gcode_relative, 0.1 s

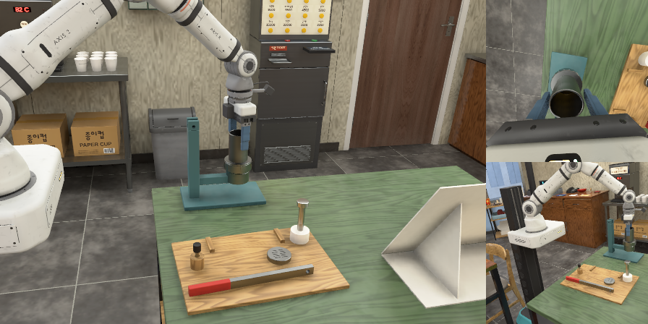R 633 265 979, 0 0 -100, 24 -97 0, 65. Base. Camera 355 -923 1465, 22 88 -41, 97 -23 3

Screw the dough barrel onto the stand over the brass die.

G91 G1 X0.7 Y0.1 Z0.6 A0.0 B0.0 C0.0 S25.0
